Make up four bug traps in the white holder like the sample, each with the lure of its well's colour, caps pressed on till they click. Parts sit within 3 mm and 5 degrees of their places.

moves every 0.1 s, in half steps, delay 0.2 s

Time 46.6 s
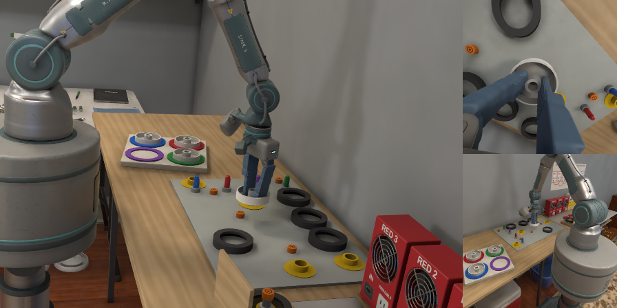C519 R521645605500600499436501577023e473500592

R424502585
R424502585
R424502585
R424502587
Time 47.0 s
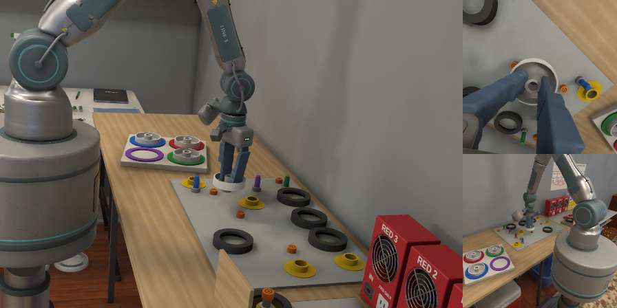C519 R506645623500600499436501577023e466496603

R424502587
R424502587
R424500585
R424500585
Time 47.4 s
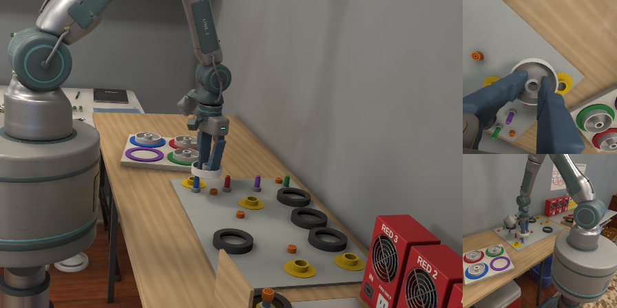C519 R491645640500600499436501577023e458494615

R424502585
R424502587
R424502587
R424502587
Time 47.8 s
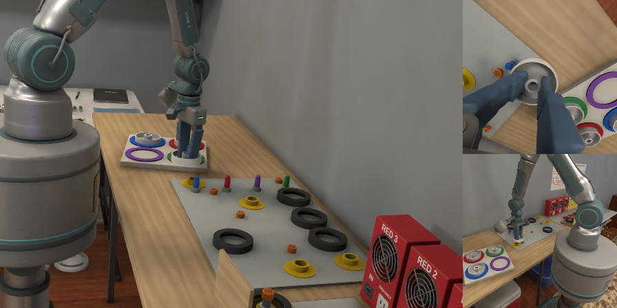C519 R478645655500600499436501577023e449493626

R424502587
R424504587
R424510587
R427520582
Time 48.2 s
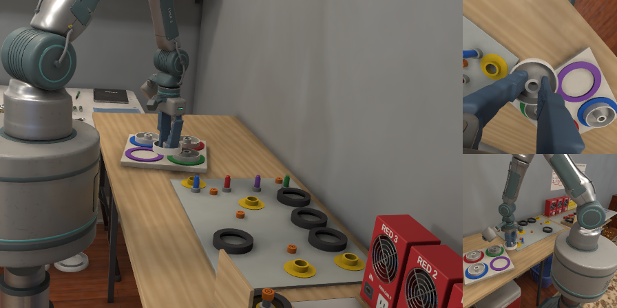C519 R461645675501600499436501577023e439494636

R440536567
R457552548
R477548525
R492532510
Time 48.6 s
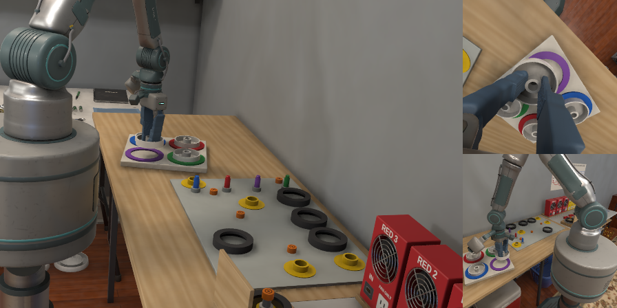C519 R448651689500600499436501577023e432500646

R500514500
hold
hold
hold
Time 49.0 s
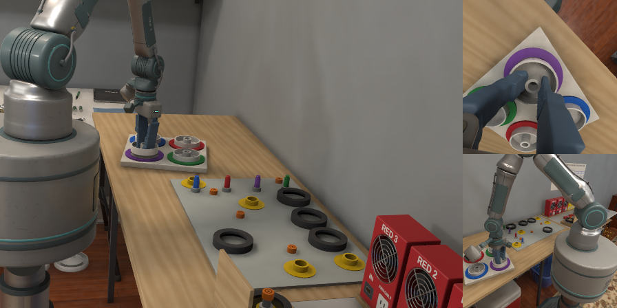C519 R447656691500600499436500577023e433503649

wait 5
R499504496
R501510496
R501512496
R501512496
R499510496502498500500
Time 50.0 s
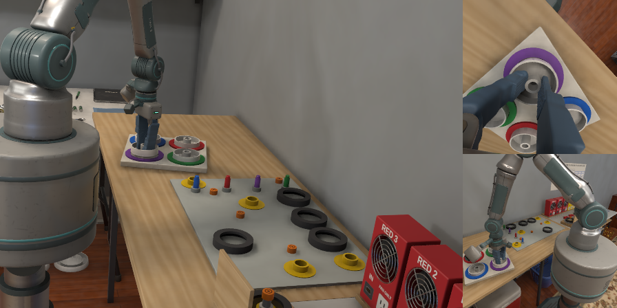C519 R448657690500600499436501577023e433504650

R499510496
hold
hold
R500502498
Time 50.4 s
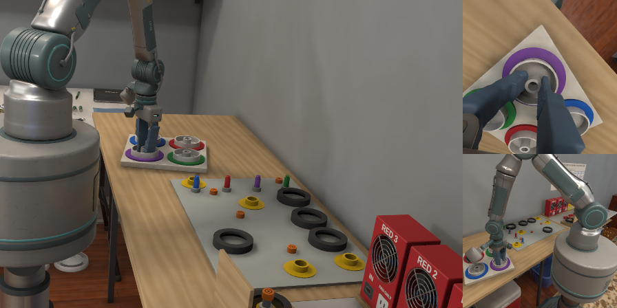C519 R448658690500600500435500576023e434505651

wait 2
R496502499500500502510
R494502501500500502508
R496502501500500500500
hold
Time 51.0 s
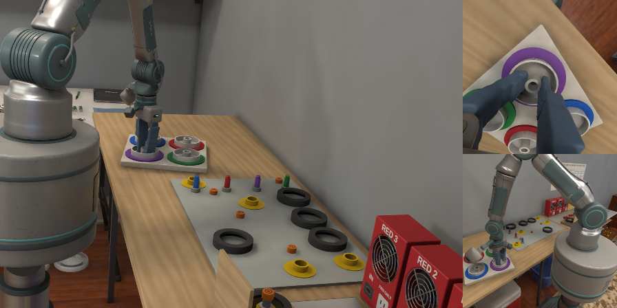C519 R447658691500600500435500576023e434505651

hold
hold
hold
hold
R498478498
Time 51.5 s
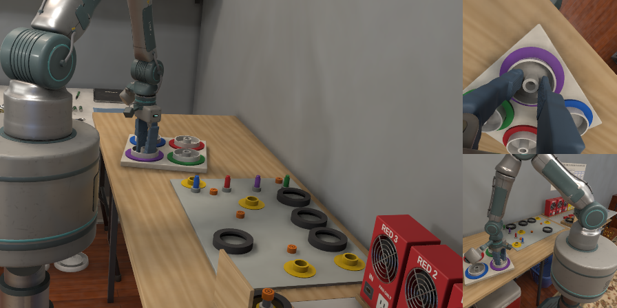C519 R447659691500600500435500576031e433505651

R499454496
R501440496
R508444488500500502514
R533454471
R561466449
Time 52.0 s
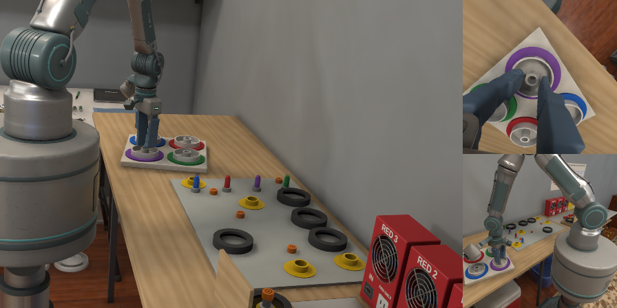C519 R447650691500600500435500576031e431498645

R584480432500500500500
R593490424
R595498423
R597500423
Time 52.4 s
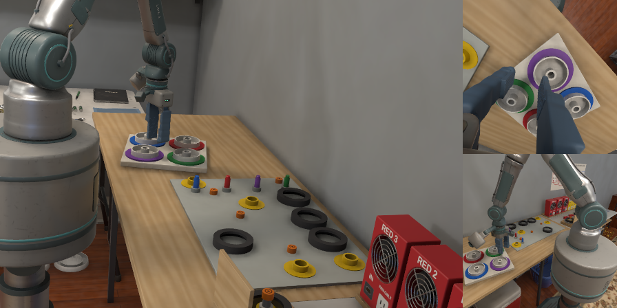C519 R462643679499600500435499576045e439494635

R597502423
R596502421
R596502421
R596502421
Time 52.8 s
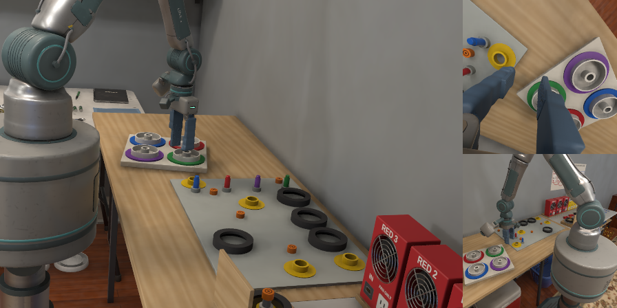C519 R479643667499600501435499576045e450494626

R597502423
R594504422
R597504423
R596504421
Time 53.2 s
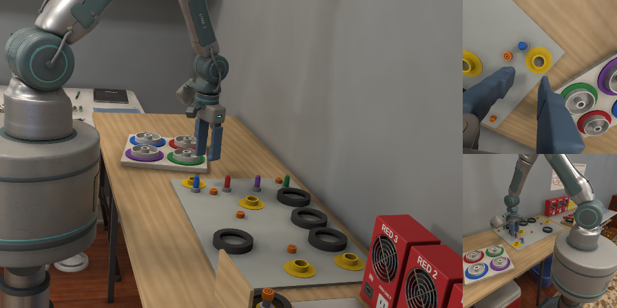C519 R498643652499600501435499576045e461497617

R597510423
R591520426
R575542438
R554556454
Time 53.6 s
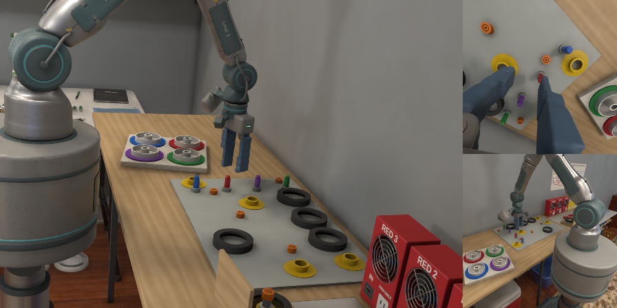C519 R518644637499600501435499576045e471502608

R528552476
R510534490
R500516498
R498506498500500498500
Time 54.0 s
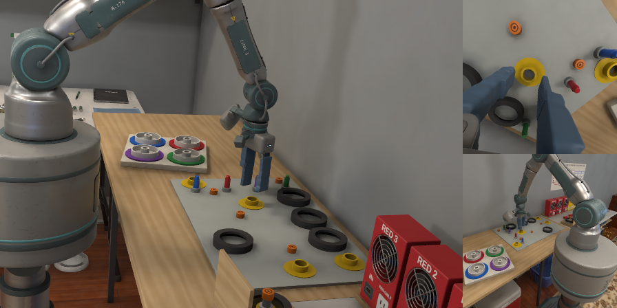C519 R527654629499600500435499576045e479510606

hold
hold
hold
R502510498
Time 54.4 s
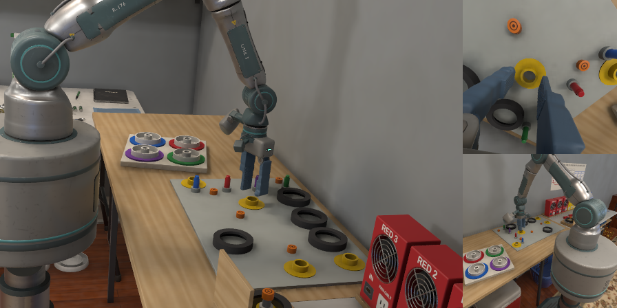C519 R527654630500600500435500576045e479511607

R502522498
R500530498
R500530498
R499526496
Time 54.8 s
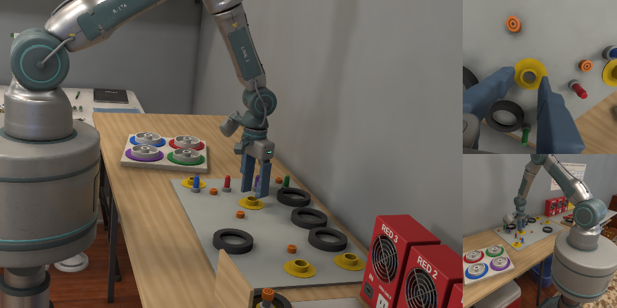C519 R528658630500600500435500576045e481513607

R501520494
R501514494
R499508496
hold
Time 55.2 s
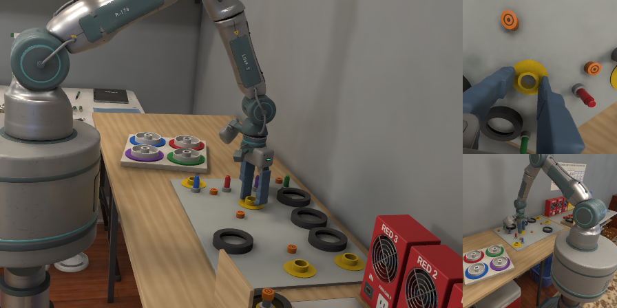C519 R528662629500600500435500576045e482516608

hold
hold
R500500498500500500460
R500502498500500500460
R500502498500500500460
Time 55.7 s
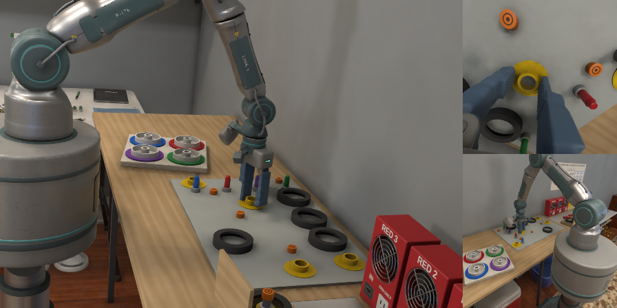C519 R528662629500600500435500576044e482516608

R499502496500500500490
R499502496500500500490
R499502496500500500490
hold
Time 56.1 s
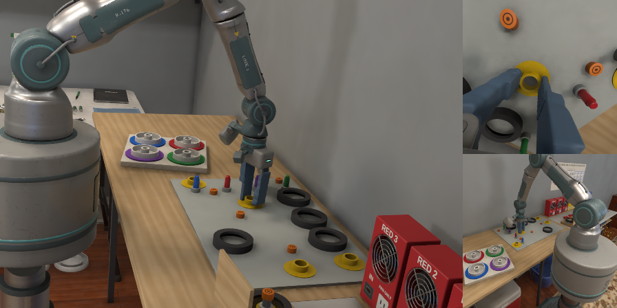C519 R528662629500600500435500576034e482516608

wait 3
R500478498
R498452500
R489428515
R478426533
R464442564
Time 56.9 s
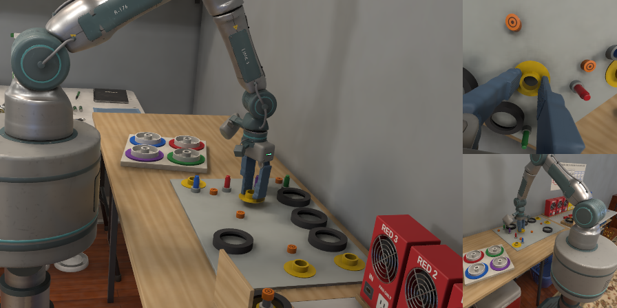C519 R527652631500600500435500576034e478510607

R453466589
R445486601
R446494603502500502500
R445500601
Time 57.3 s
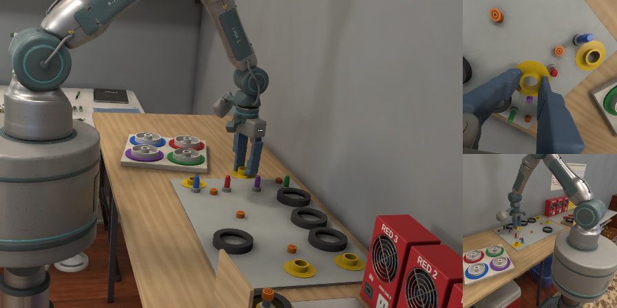C519 R519645647500600499435501576034e470504615

R446500603
R444502603
R444502603
R444502603
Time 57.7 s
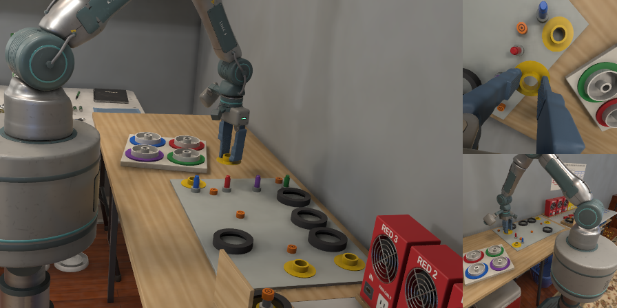C519 R508645668500600499436501576034e463504627

R446500603
R445500601
R445500601
R445500601
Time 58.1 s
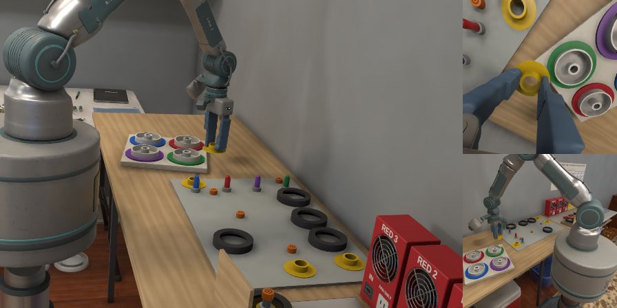C519 R497645689500600499436501576034e456507638

R446500603
R446502603
R445508599
R449516590
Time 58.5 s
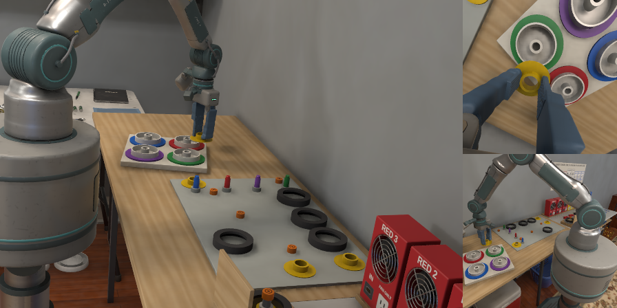C519 R486645710500600499436501576034e449512649

R458526576
R474528544
R489524517
hold
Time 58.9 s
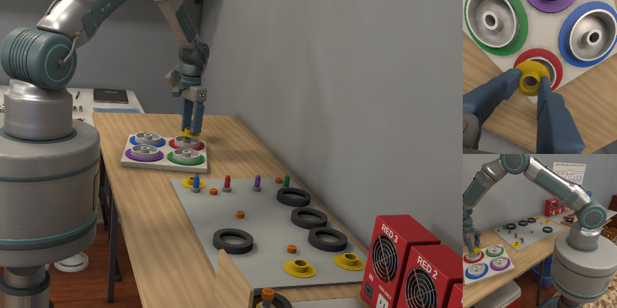C519 R477650726500600499435501576034e444520657

R499504496
hold
hold
hold
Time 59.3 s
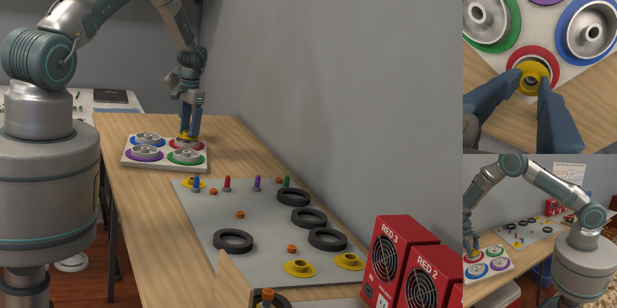C519 R477651726500600500436500576034e444521658

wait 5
R499504494
R498506492
R498508492
R499506494
R499508496
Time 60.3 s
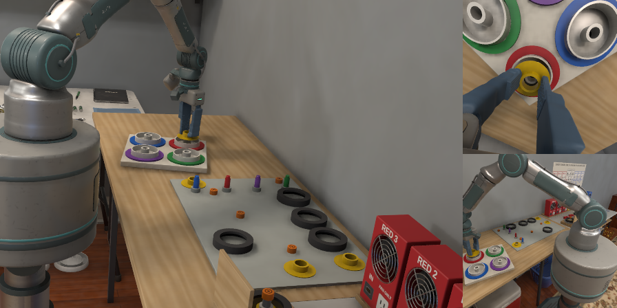C519 R477652725500600500435500576034e444521658

R499508496
R500508498
R499510496
hold
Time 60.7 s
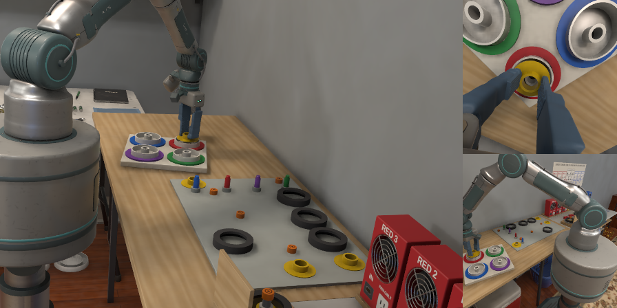C519 R477653725500600500435500576034e445522658

hold
R497502496
R499496496
R500492498
R502488500
